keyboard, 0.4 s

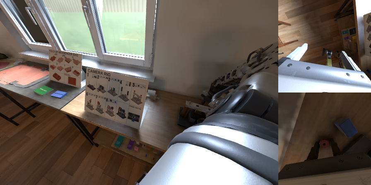R 477 522 437, 0 100 0, 41 0 -91, 37. L -442 201 4, -9 99 12, 77 0 64, 110. Base. Head -40 41. Camera 538, 0 66 75, 100 0 0

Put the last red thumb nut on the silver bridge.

R> x12
